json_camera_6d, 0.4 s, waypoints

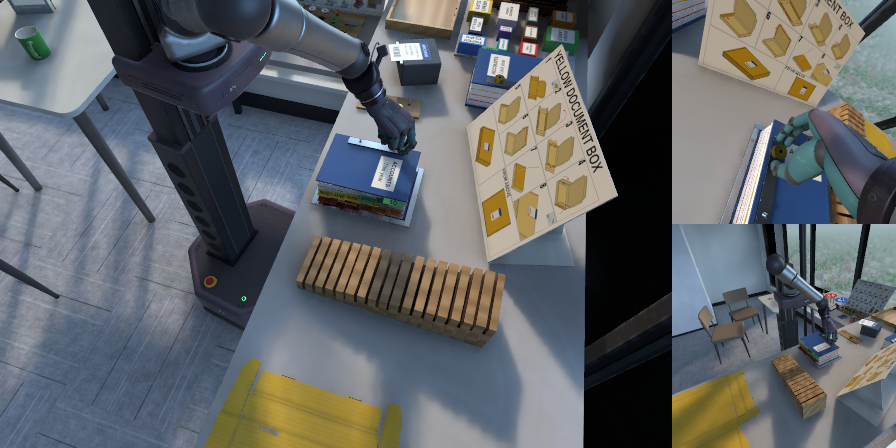R 136 -190 1038, 0 54 84, 88 40 -26, 30, tips 15 24 124, 24 69 126, 6 69 125, -10 40 66, -21 39 60. Base. Camera 882, -2 -54 -84
{"arm": {"position": [0.136, -0.190, 1.038], "rotation": [0.477, -0.742, 0.470, 0.879, 0.402, -0.258], "gripper": 0.030, "thumb": [0.015, 0.024, 0.124], "index": [0.024, 0.069, 0.126], "middle": [0.006, 0.069, 0.125], "ring": [-0.010, 0.040, 0.066], "little": [-0.021, 0.039, 0.060]}, "base": [0.000, 0.000, 0.000]}

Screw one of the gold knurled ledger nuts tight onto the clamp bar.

{"arm": {"position": [0.134, -0.191, 1.037], "rotation": [0.143, -0.835, 0.532, 0.990, 0.114, -0.086], "gripper": 0.030, "thumb": [0.015, 0.024, 0.124], "index": [0.024, 0.069, 0.126], "middle": [0.006, 0.069, 0.125], "ring": [-0.010, 0.040, 0.066], "little": [-0.021, 0.039, 0.060]}, "base": [0.000, 0.000, 0.000]}
